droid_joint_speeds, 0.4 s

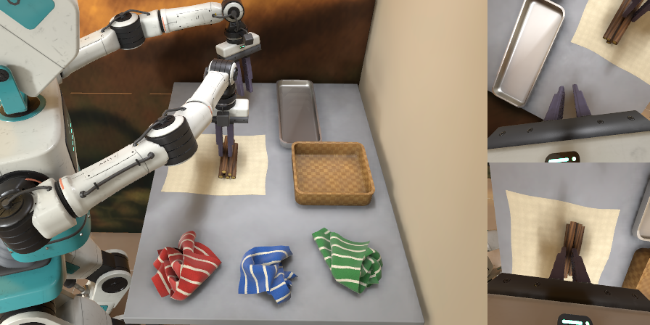R joints 102 -9 -106 50 -70 84 -12, 526 68 40, 0 -1 -100, 93 -36 0, 14. L joints 97 26 -89 37 -82 90 -63, 657 280 81, 10 -15 -98, -96 -27 -5, 21. Torso joints 301. Base. Camera 249 -898 938, 24 69 -68, 95 -32 0

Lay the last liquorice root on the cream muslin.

[-0.01, 0.00, 0.00, 0.00, 0.00, -0.01, 0.00, 0.77, 0.00, 0.00, 0.00, 0.00, 0.00, 0.00, 0.00, 0.83, 0.000, 0.000, 0.000, 0.000]
